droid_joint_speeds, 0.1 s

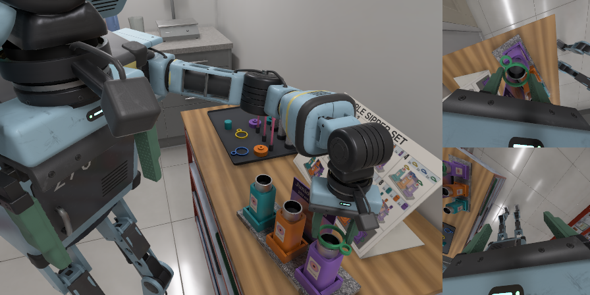R joints 130 37 -73 101 -63 115 -107, 395 -174 458, 0 0 -100, 0 -100 0, 110. L joints 100 17 -76 63 79 -97 -32, 599 124 196, 0 0 -100, -97 -23 0, 53. Torso joints 479. Base. Camera 587 -290 658, -40 71 -57, 88 48 -2

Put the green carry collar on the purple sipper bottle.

[0.00, 0.00, 0.00, 0.00, 0.00, 0.00, 0.00, 0.00, -0.05, -0.03, -0.01, -0.02, -0.03, 0.05, 0.00, 0.61, 0.000, 0.000, 0.000, 0.00]
